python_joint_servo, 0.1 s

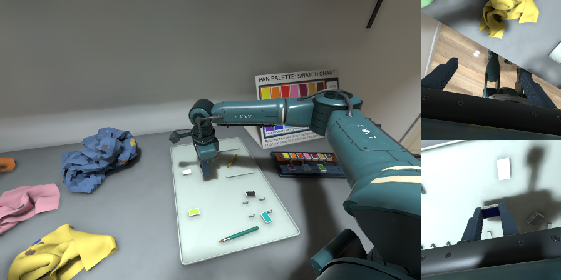R joints 87 48 -96 94 -93 82 -29, 490 -242 46, 0 0 -100, 97 -24 0, 29. L joints -17 128 50 130 134 -85 61, 284 210 283, 0 0 -100, 0 -100 0, 110. Torso joints 336. Base. Head -30 36. Camera 105 -43 480, 70 -40 -59, -50 -87 0
right.servo_j([1.515, 0.832, -1.672, 1.647, -1.619, 1.436, -0.510])
right.gripper.move(0.029)
left.servo_j([-0.304, 2.232, 0.875, 2.265, 2.345, -1.492, 1.057])
left.gripper.move(0.110)
torso.move(0.336)
base.move(0.000, 0.000, 0.000)
head.move(-0.523, 0.629)

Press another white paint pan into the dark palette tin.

right.servo_j([1.527, 0.980, -1.662, 1.727, -1.614, 1.454, -0.539])
right.gripper.move(0.019)
left.servo_j([-0.304, 2.233, 0.876, 2.265, 2.346, -1.491, 1.058])
